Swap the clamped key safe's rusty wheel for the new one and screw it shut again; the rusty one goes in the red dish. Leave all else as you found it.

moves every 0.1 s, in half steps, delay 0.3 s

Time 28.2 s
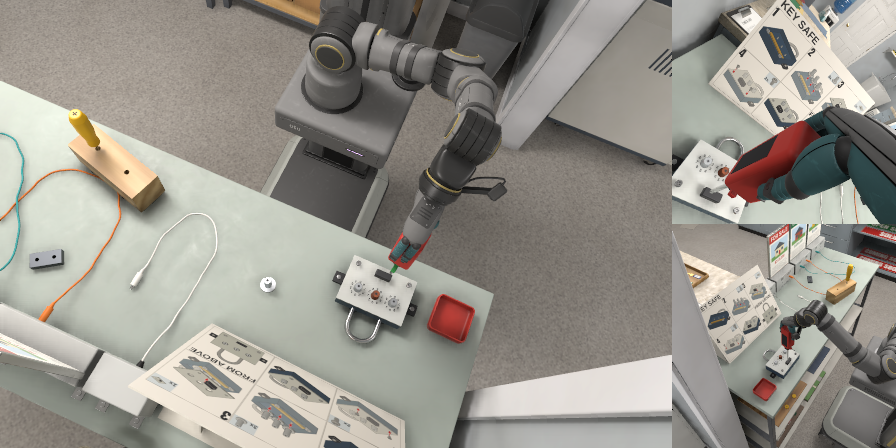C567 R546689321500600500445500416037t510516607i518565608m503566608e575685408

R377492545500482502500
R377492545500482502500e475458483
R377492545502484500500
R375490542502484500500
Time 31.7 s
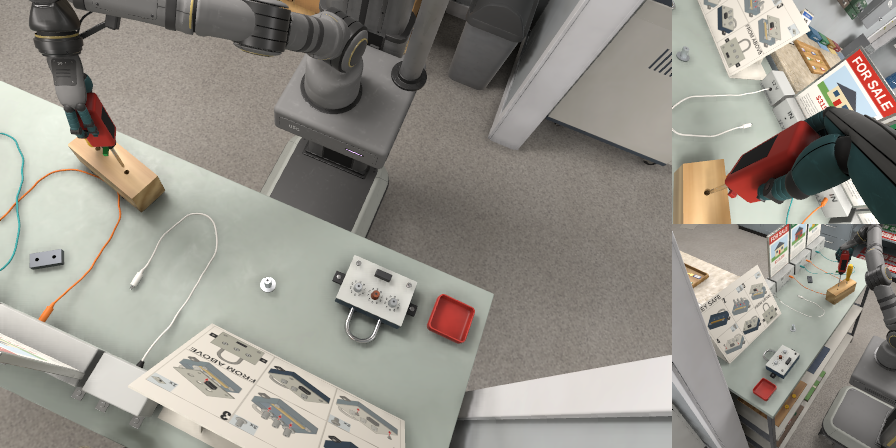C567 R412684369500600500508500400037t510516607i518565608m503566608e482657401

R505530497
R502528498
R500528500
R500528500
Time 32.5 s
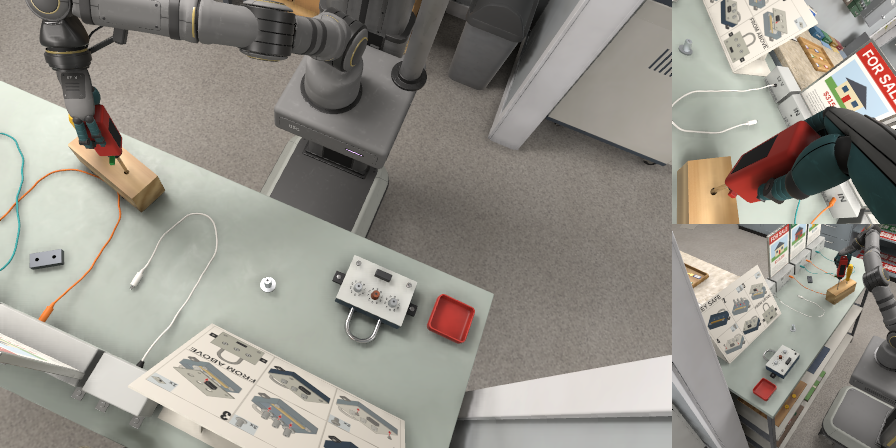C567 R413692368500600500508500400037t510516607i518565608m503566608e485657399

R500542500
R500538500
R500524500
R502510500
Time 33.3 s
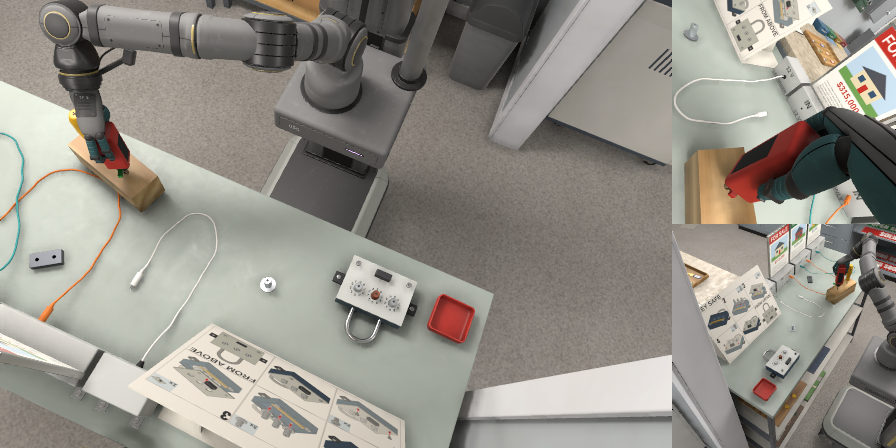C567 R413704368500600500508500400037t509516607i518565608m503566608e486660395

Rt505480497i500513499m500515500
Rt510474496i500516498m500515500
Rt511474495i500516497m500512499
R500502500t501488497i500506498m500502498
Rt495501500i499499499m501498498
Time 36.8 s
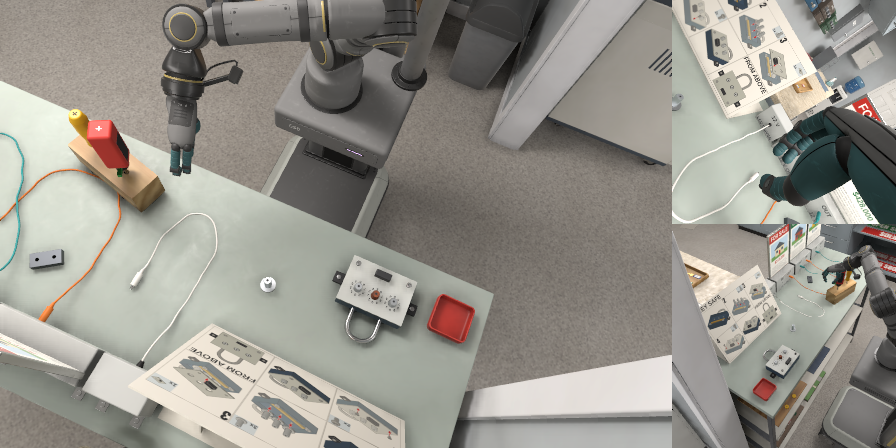C567 R455690353488598483494482402022t513523603i518557605m503559605e536647401

R617550458496510489500m500501500
R615550458496510489500
R615550456496510489500
R615548456498508489500
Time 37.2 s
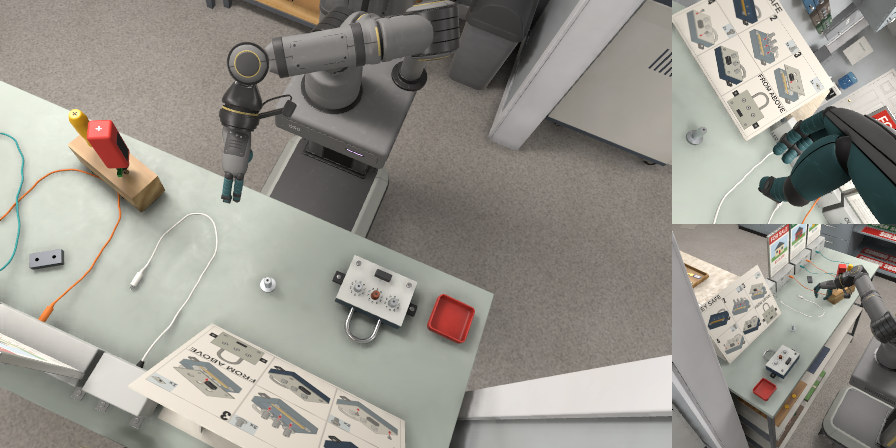C567 R477699346490598480486479403027t512520604i518559606m503559606e556656405

R615548456504510491500
R615548456509510494500
R615548456513512495500e542556537
R615550456515510495500e535556527
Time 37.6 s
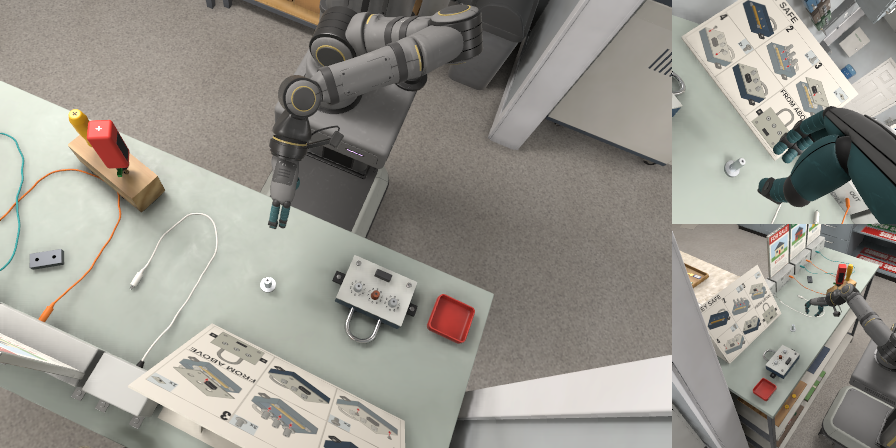C567 R497708338495598479479478405028t512519604i518559606m503560605e569665414

R615550454515512495500e527554518
R615550454515512495500e519550508
R613548455515512495500e515548499
R606544460515510495500e510544492
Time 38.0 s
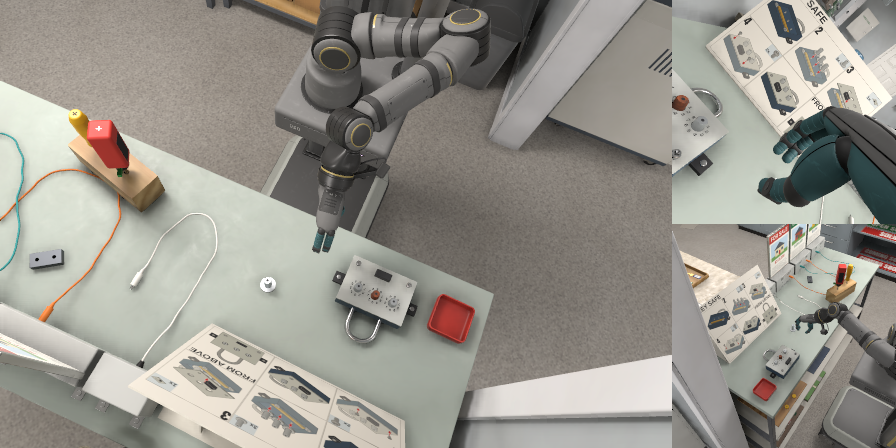C567 R518717331497599486472485405028t512519604i518559606m503560605e577675421

R584536466513508496500
R560526475509506496500
R531514486
R513504495
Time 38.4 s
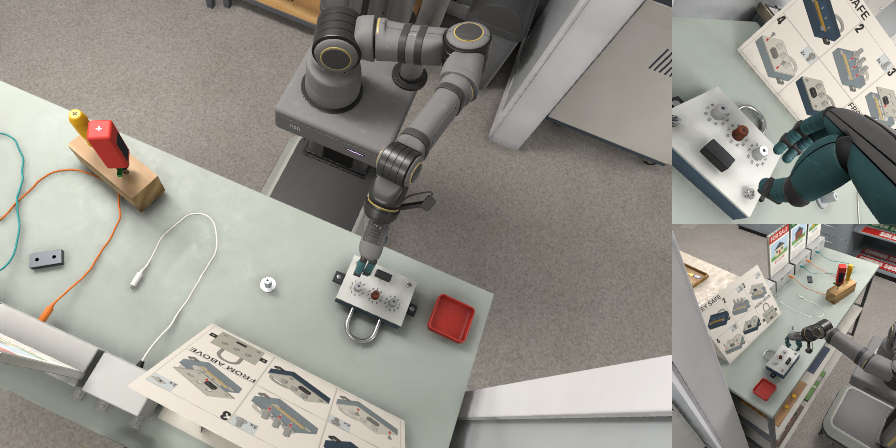C567 R539725323499600496465495406028t512519604i518559606m503560605e580684421

hold
R498500500500500500500
R498500500
hold
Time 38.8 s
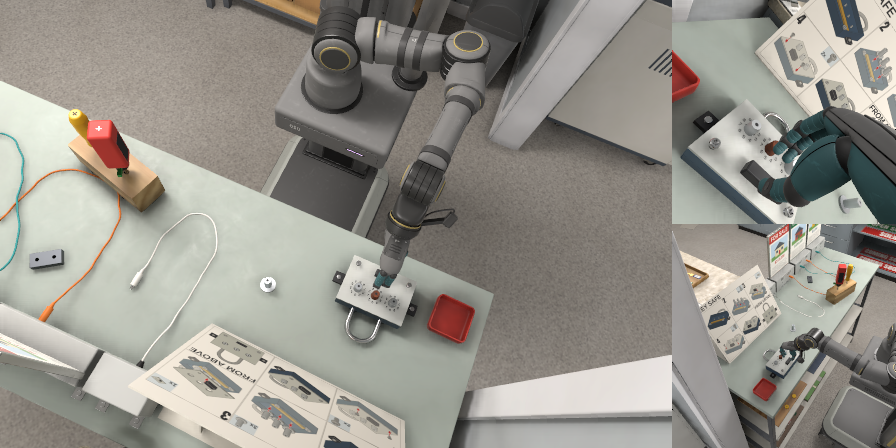C567 R547729320500600500463500407028t512519604i518559606m503560605e580686420

R498502500
R496514499
R496530501
R496540501
R498538502
R498524500
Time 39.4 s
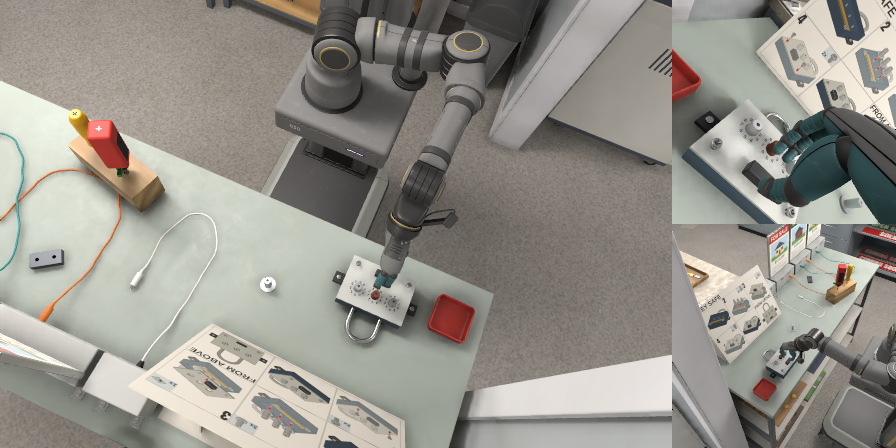C567 R547730320500600500463500407028t512519604i518559606m503560605e580687420

hold
R498502500
hold
hold
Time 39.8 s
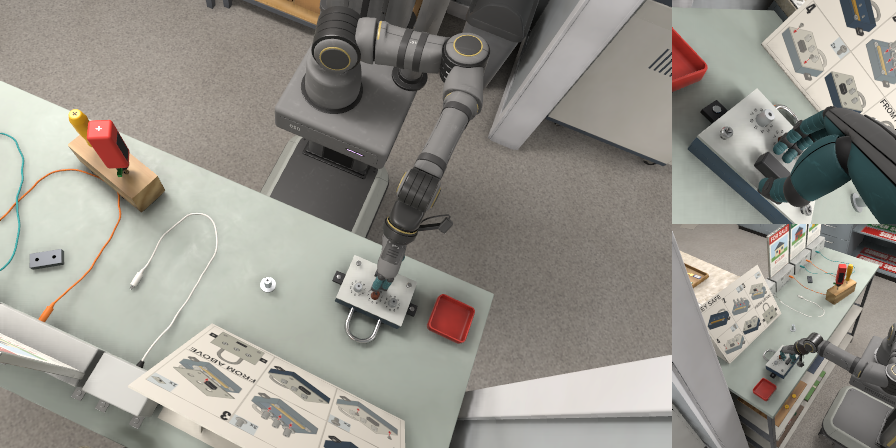C567 R547736320500600500463500407028t512519604i518559606m503560605e580688420

hold
hold
R496500499
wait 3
Rt500503500i500496500m500497500
Rt500505500i500494500m500495500
Rt500505500i500494500m500495500
Rt500505500i500494500m500495500
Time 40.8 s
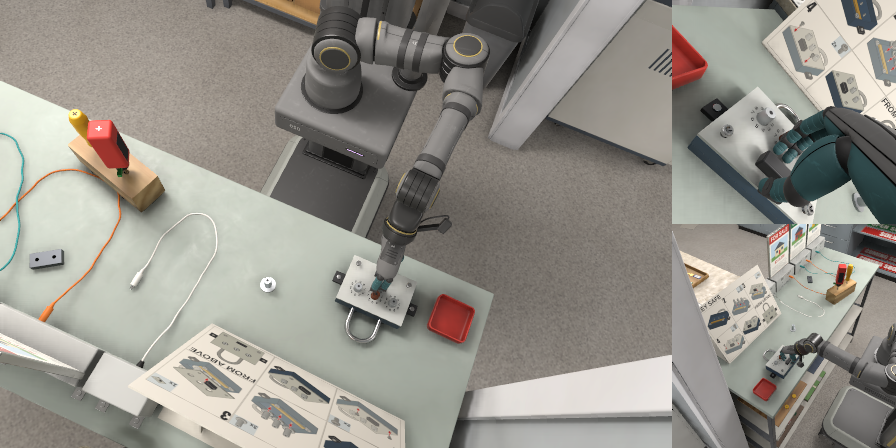C567 R547736320500600500463500407028t512519604i518559606m503560605e580688420

Rt500504500i500494500m500495500
Rt500504500i500494500m500495500
Rt500499500i500493500m500494500
Ri500498500m500494500
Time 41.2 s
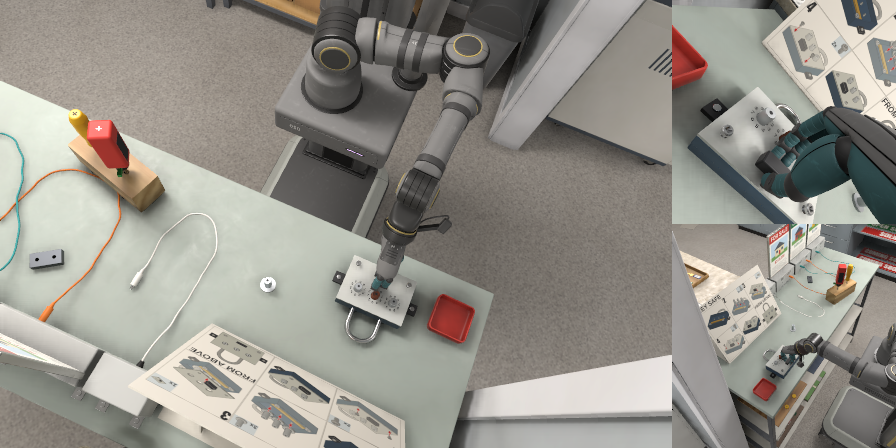C567 R547737320500600500463500407016t512525605i518552606m503553605e580688420

Rt501507498i500494498m500498499
R498500500t502520494i499488495m500497498
Rt504530487i498482491m500493495
Rt504532485i498480490m501491495
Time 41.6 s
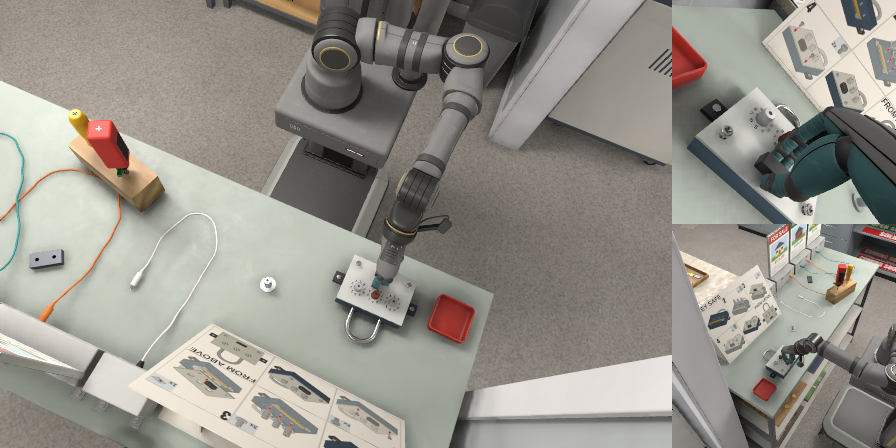C567 R547736320500600500462500407012t512524605i518548606m503548606e580688419

R498498500i497479489
R498488500493500503500e504512509
R498478502489500504500
R500478502489500504500
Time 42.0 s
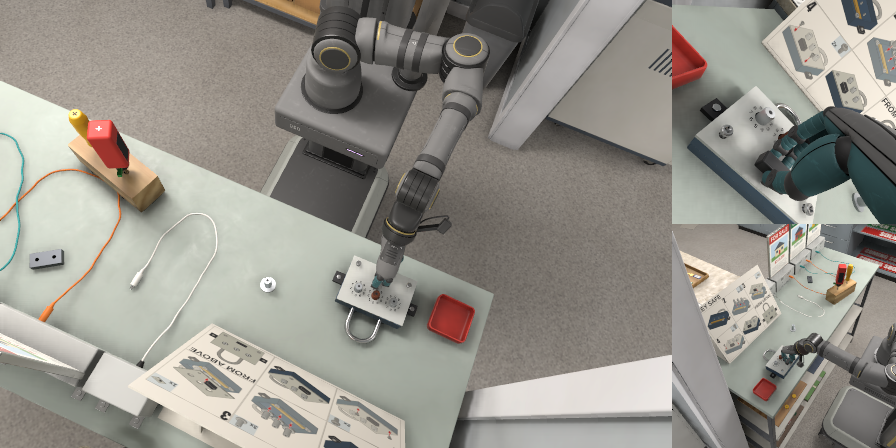C567 R547737320500600500462500407008t513527604i519547606m504548605e580689419

hold
R498494500
R498494500
R498492500
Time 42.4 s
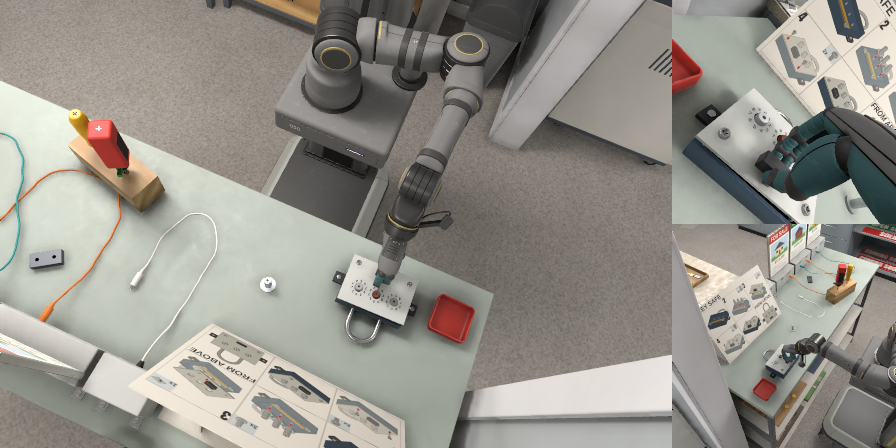C567 R547734320498600495462494408008t512527604i518547606m504548605e581690422

R498488500
R498490500
R498490500
hold
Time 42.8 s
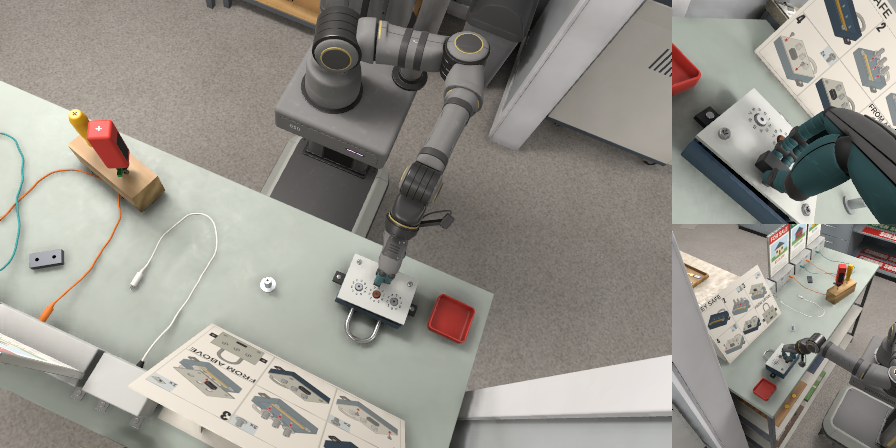C567 R547733320498600494462494408008t512527604i518547606m504548605e581690422

R498492500
R498486500
R498478500
R496470499
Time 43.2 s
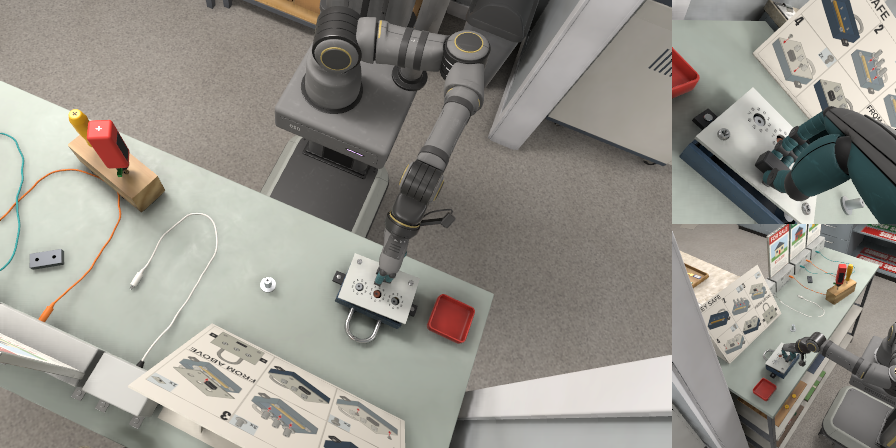C567 R547732320498600494462494408008t512527604i518547606m504549605e581689422

R496466499
R498472500
hold
Rt506530486m499489495
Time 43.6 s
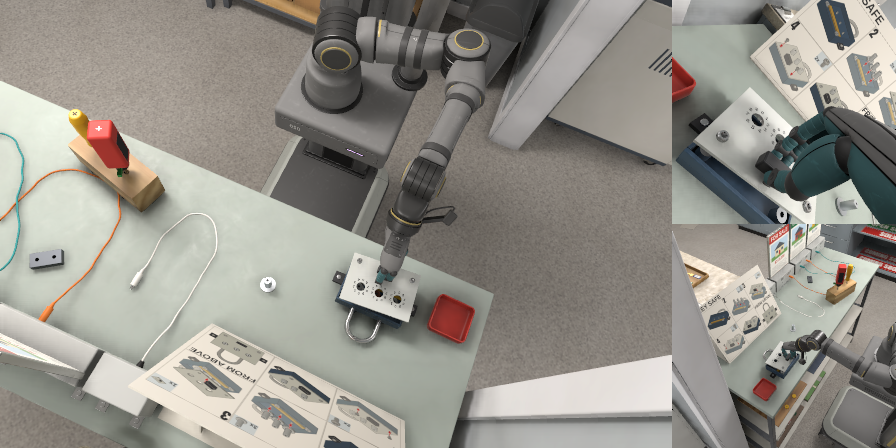C567 R547728320498600494462494408008t512528604i518547606m504549605e581688422

hold
hold
hold
hold
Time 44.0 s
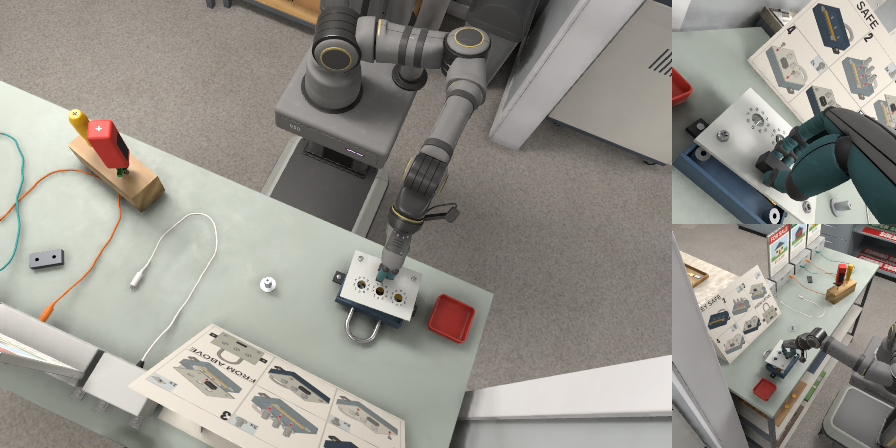C567 R547725320498600494462494408008t512527604i518547606m503549605e581686422

R480492508t505526489i498481491m502491496
R460486518t505523490i498483492m502492496e500490508
R430480535498500502500t505521492i498484493m501493496e498482510
R407484545t504520493i497486494e496474509
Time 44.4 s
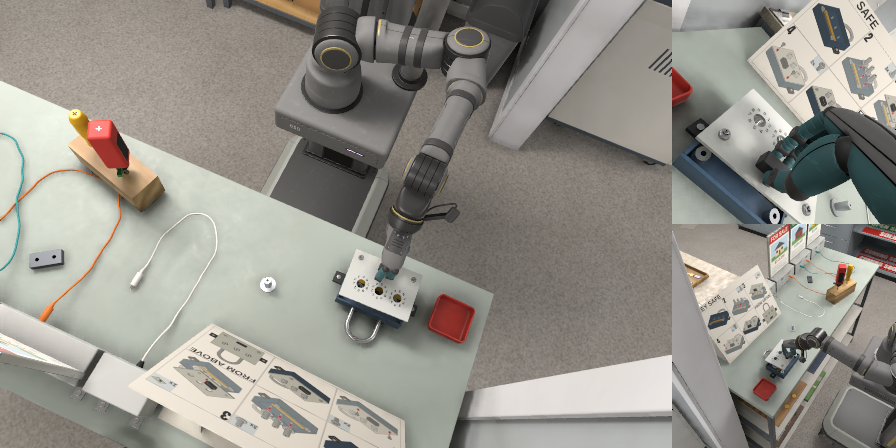C567 R547725320498600494462494408008t512527604i518547606m502549605e581686422

R391498554498500502500t504519494m500493497e493470505
R385514556498500502500t503518494i501486494m501496498e491470496
R385534556498500502500t501517494e489474485
R389546553498500502500m500496498e487480473
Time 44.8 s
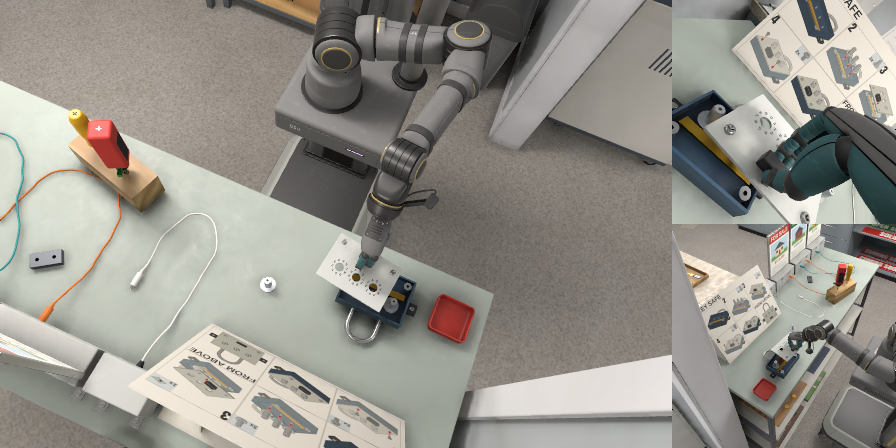C567 R534723326497600493463493408008t514527604i516548606m503547604e580683423

R396556549498500502500e485488462
R407560545498500502500t501516495i500486495e485500454
R434558532
R464552517
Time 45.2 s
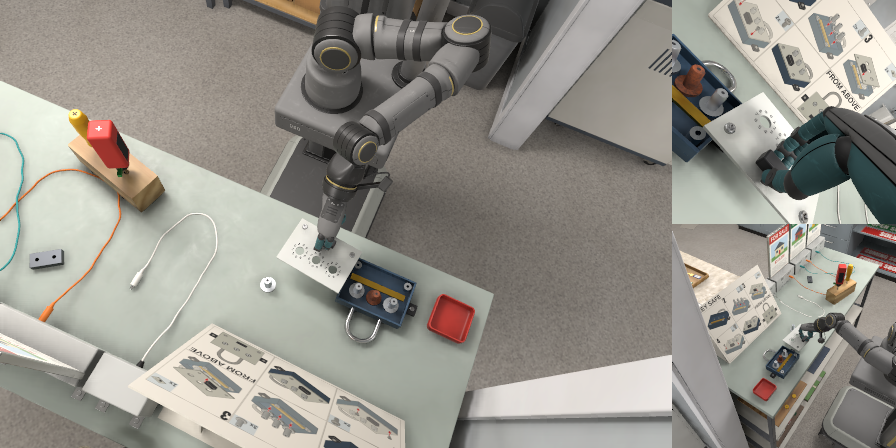C567 R515729336497600492463491408009t514527604i516549606m503548605e578678421

R487534505
hold
hold
hold
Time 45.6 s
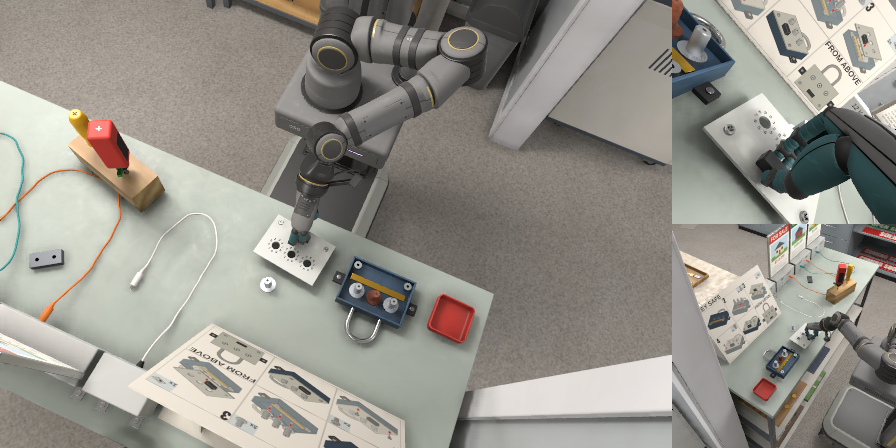C567 R504740341496600491463490408009t513527605i516548606m503548605e576680413

R500502500502496498500t500516495m501496499
R502506500503490496500
R502510500503490495500
R500514500503492496500
R500516500
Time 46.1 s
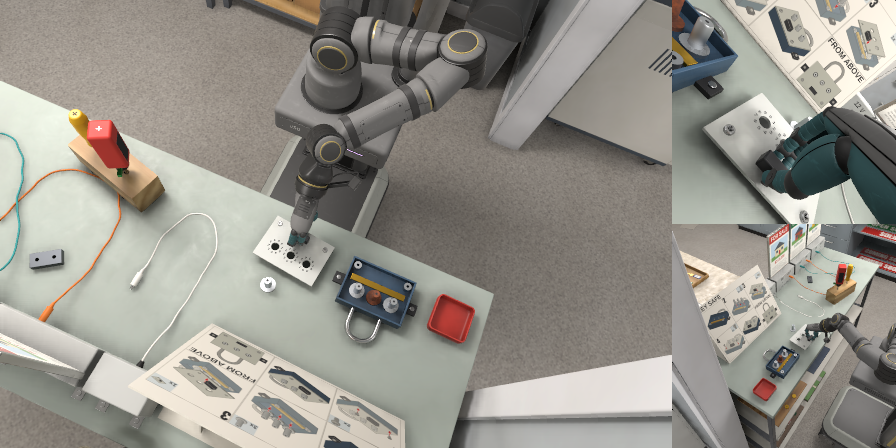C567 R504740341497600491463490407009t513527605i516548606m503548605e576680413

R498516500
hold
Ri501487495
hold
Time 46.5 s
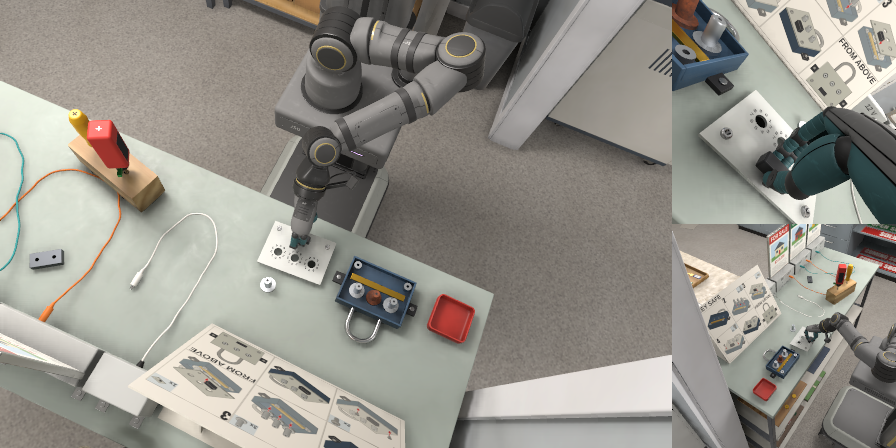C567 R505743341499600493468493405009t512527605i516548606m504549606e575680411

hold
hold
hold
hold
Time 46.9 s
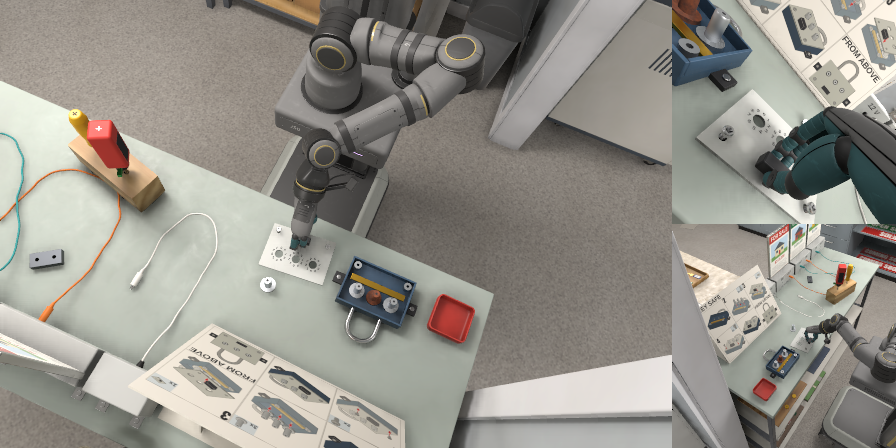C567 R505744341499600493468493405009t511527605i519548606m504549606e575680410

R498500500t501508498i498494498m500497499
Rt500501500i499500500m500499500
Rt500499500i500501500m500501500
Rt500499500i501502500m500502500
Rt500498500i501502500m500503500
Rt500497500i501503500m500503500
Rt501492499i500510499m500508499
Rt502490499i499510499m500508499
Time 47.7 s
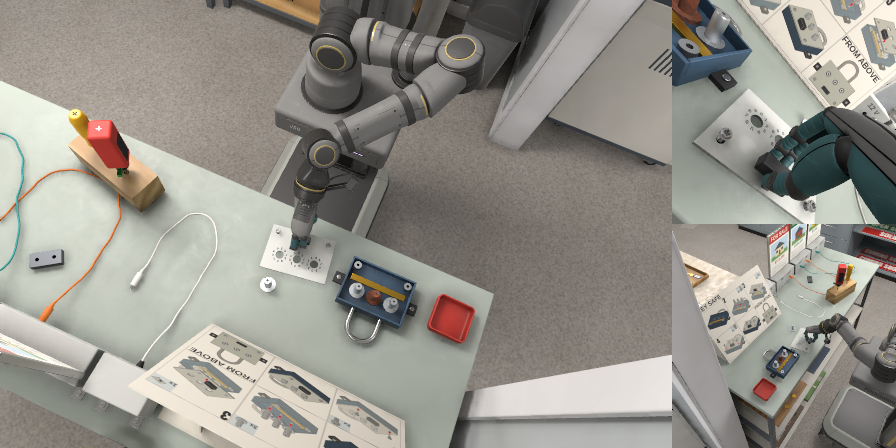C567 R505744341499600493468493405013t511525605i519549606m504550606e575680410

Rt502491499i498507499
Rt501498500m500502500
R498490500t500503500
R498470500
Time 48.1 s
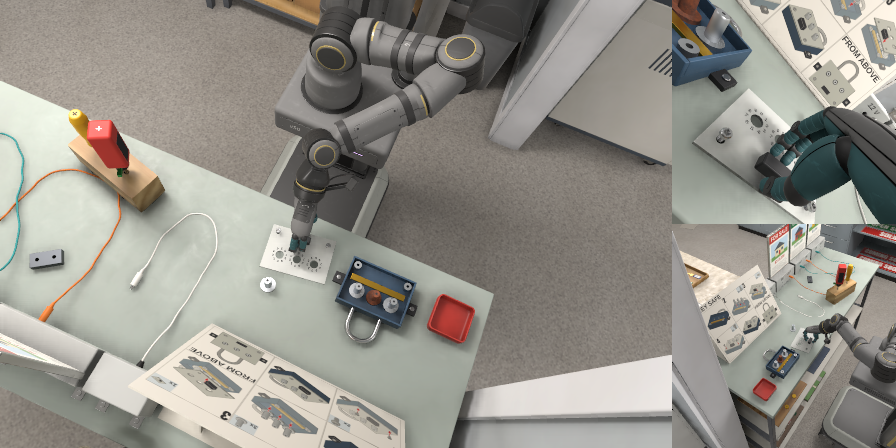C567 R505744341499600493468493405027t512518604i519557606m504558605e575680410

R510450492499504496500t500503500
R527436477498510491500
R551438457493520484500e505480534
R571450439490526480500e510492533
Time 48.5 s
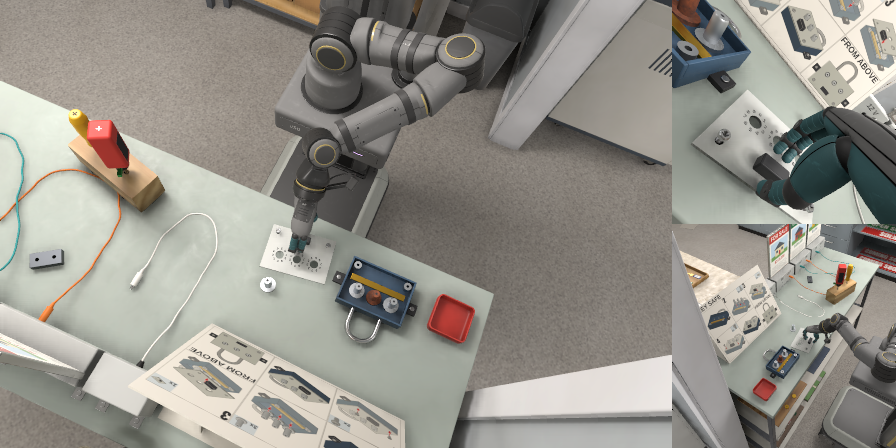C567 R505743341499600493468493405030t513517604i518560605m504560605e575679411

R584462427489532475500e511504525
R591468422489532475500e509510516
R593470421487534473500e510516510
R593470423487534473500e508520502
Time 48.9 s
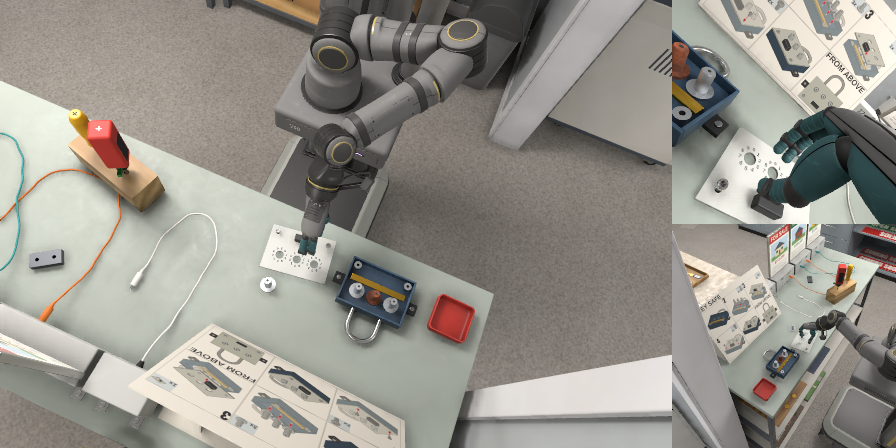C567 R513732335506599489458493409029t513519604i518560605m504560605e576676416

R586476428487534473500e507528493
R576490436487532475500
R557506452488528477500
R532524472491522482500
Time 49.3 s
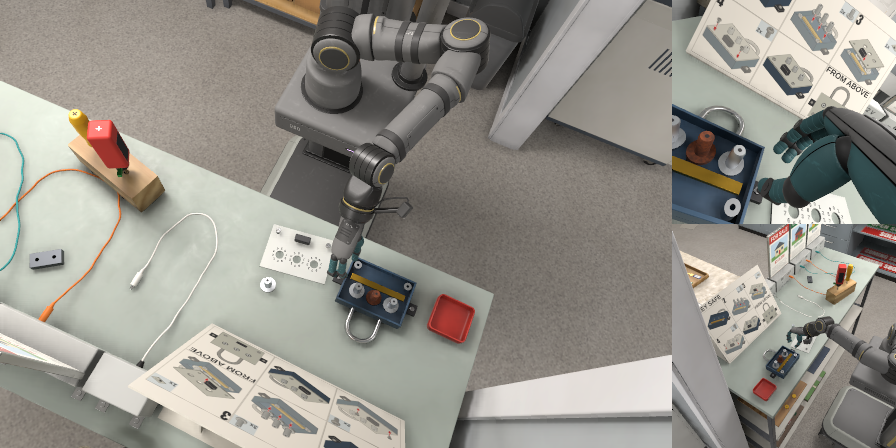C567 R530727321518596480440495420029t513519604i518560605m504560605e577678418

R513526488494514489500
R503518496
R500506500498502498500
R498500500
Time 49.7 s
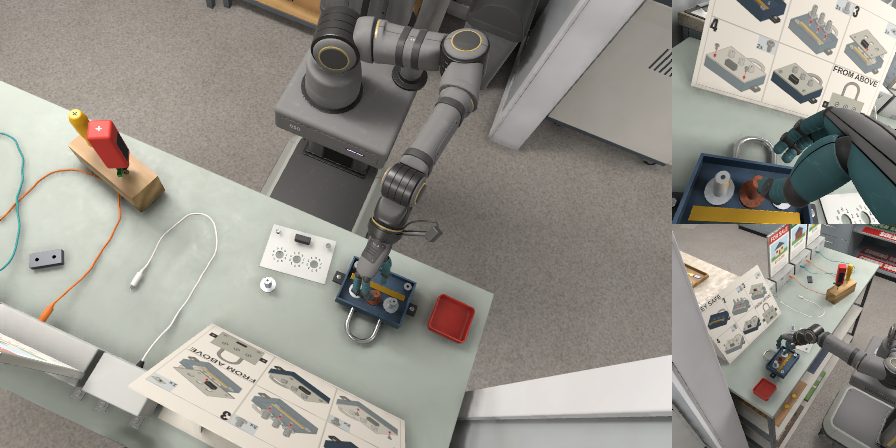C567 R542727311526592470427499432029t513519604i518560605m504560605e578683417

hold
hold
R498516500
R498534500
R498544500e503524495
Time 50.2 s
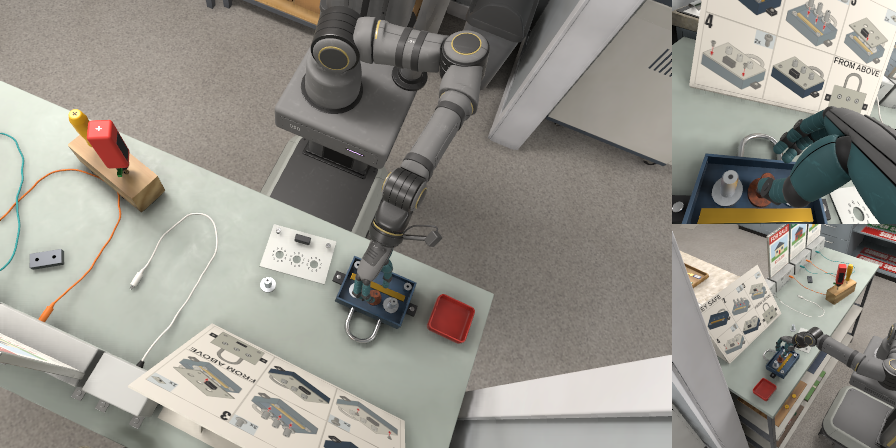C567 R542729311528591468425500434029t513519604i518560605m504560605e578684416

R496542499e504522499
R496528499e502514498
hold
hold
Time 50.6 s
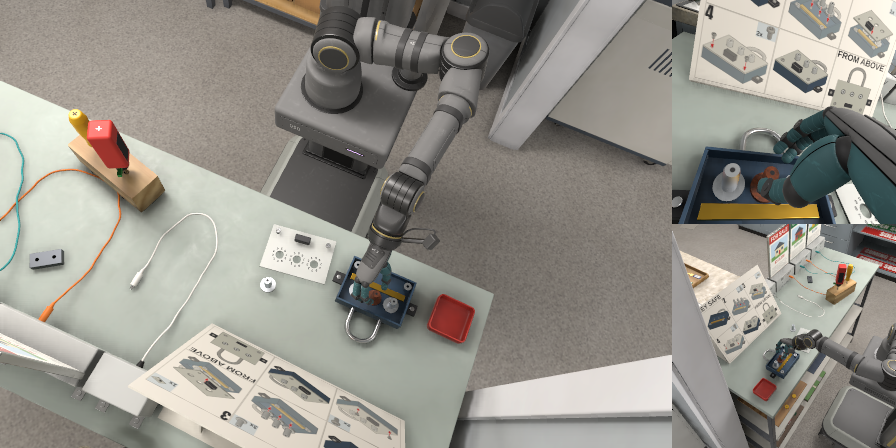C567 R542734311528591468425500434029t513519604i518560605m504560605e579685416

hold
Rt500502500i500498500m500497500
Rt500504500i500496500m500495500
Ri500496500m500495500
Rt500504500i500496500m500495500
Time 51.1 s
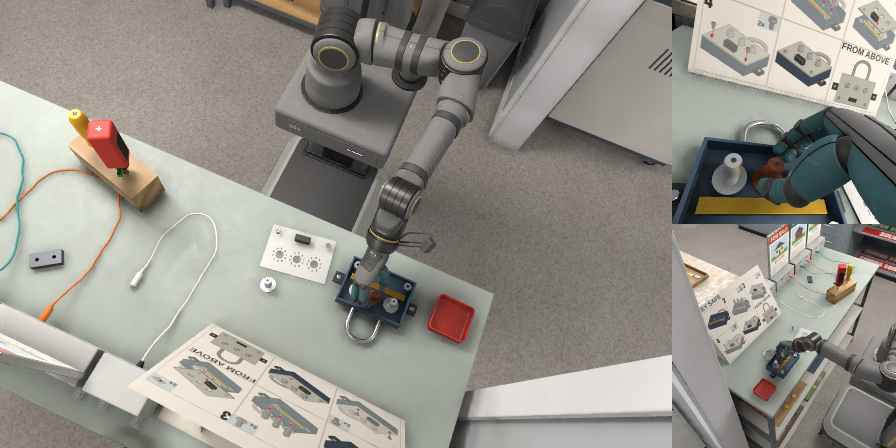C567 R542737311528591468425500434028t513519604i518560605m504560605e579687416

Rt500503500i500496500m500495500
Rt500503500i500496500m500495500
Rt499503500i500496500m500495500
Rt499499500i500495500m500495500
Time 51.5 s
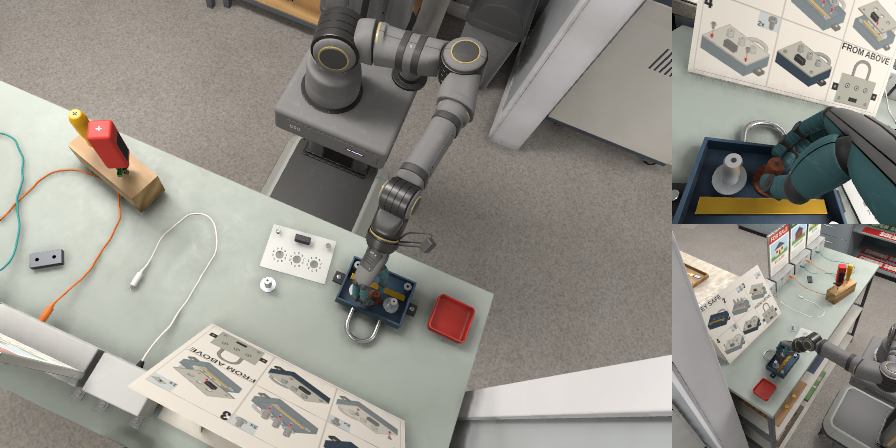C567 R542737311528591468425500434019t513523604i518555605m504553605e579687416

R498500500t500498500i500495500m500494500
Ri500495500m500499499
Ri500495500
Rt500504499i500498499m500497499
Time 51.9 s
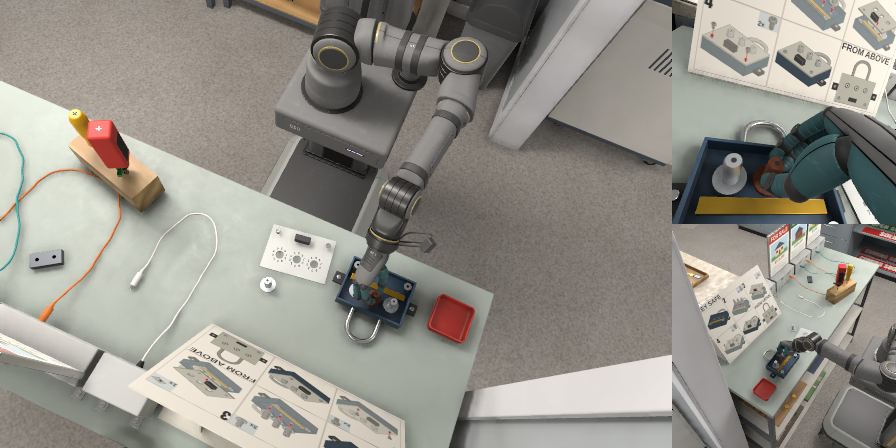C567 R542737311528591468425500434013t513523604i518550605m504548606e579687416

Rt500509498i499496498m500495499
Rt501510498i499495498
R498496502i499495498
R498486500
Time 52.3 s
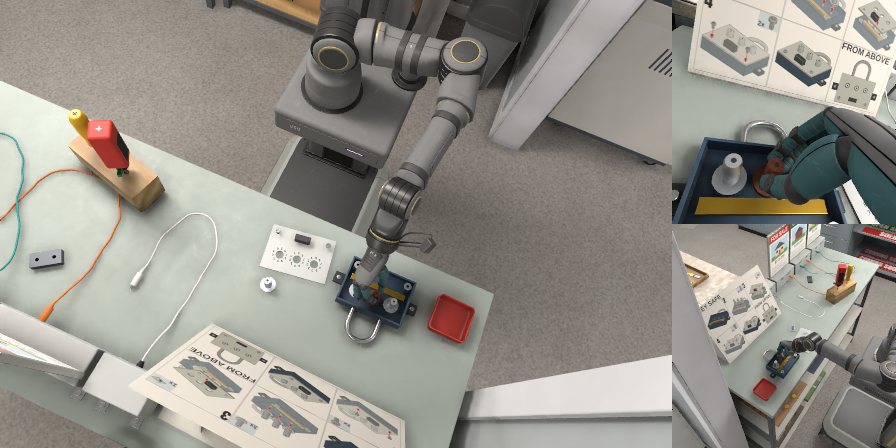C567 R542737310528591468425500434012t513523604i518547606m504546605e579687416

R498472500m500495498
R500452500t500508498
R506434499
R534426493t500510498i500494498e502492511
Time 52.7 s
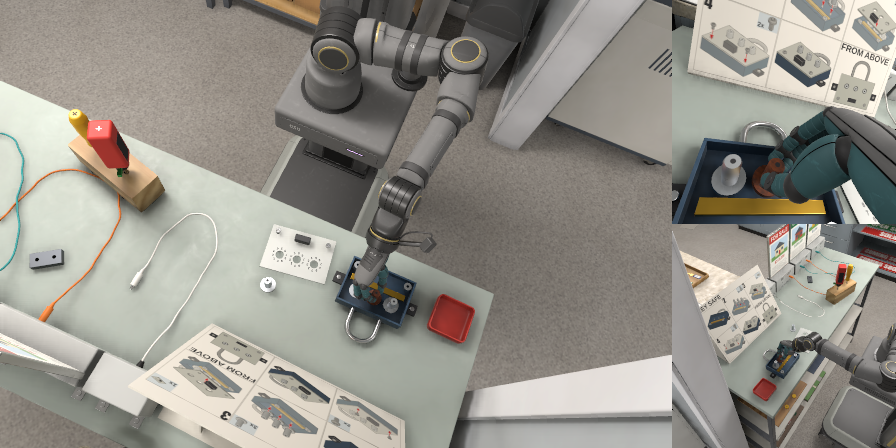C567 R542736311528591468425500434010t513524604i517547605m504546606e579687416

R567428483502500500500t500511497
R598448477502502502500t500512497i500493497m500495497
R613472474504502503500
R620498473e503534486
